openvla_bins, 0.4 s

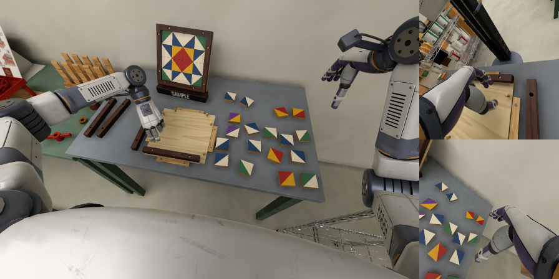R 351 -144 475, 0 54 84, 19 -82 53, 96, tips 15 -12 123, 21 106 124, 4 106 125, -13 107 122, -28 104 102. L -229 -24 675, 2 55 84, -44 -75 50, 38, tips 15 -21 124, 24 -74 125, 7 -73 125, -10 -40 66, -21 -39 59. Base. Head 11 57. Camera 1426, 0 -54 -84

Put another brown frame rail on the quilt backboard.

128 128 128 128 128 128 255 128 128 128 128 128 128 128 128 128 128 128 128 128 128 128 102 105 142 127 97 82 101 128 128 128 128 128 128 128 128 128 128 128 128 128 128 128 128 128 128 128 128
